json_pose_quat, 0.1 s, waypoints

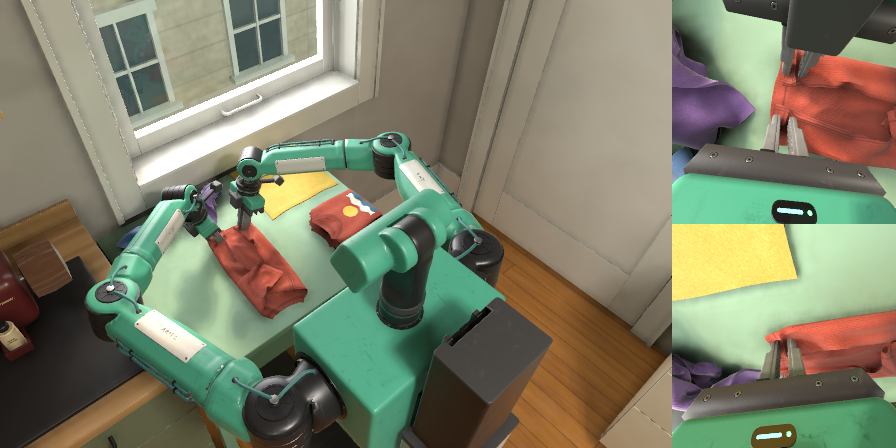R 703 -65 778, 0 27 -96, -100 4 1, 12. L 709 18 780, 0 -35 -94, -100 5 -1, 12. Base. Camera -249 412 1912, 51 -44 -74, -65 -76 1
{"right": {"position": [0.703, -0.065, 0.778], "rotation": [0.095, -0.687, 0.714, 0.095], "gripper": 0.012}, "left": {"position": [0.709, 0.018, 0.780], "rotation": [0.123, 0.679, -0.713, 0.127], "gripper": 0.012}, "base": [0.000, 0.000, 0.000]}

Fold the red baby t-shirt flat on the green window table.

{"right": {"position": [0.699, -0.065, 0.776], "rotation": [0.093, -0.685, 0.716, 0.096], "gripper": 0.006}, "left": {"position": [0.706, 0.018, 0.778], "rotation": [0.125, 0.676, -0.716, 0.124], "gripper": 0.006}, "base": [0.000, 0.000, -0.001]}
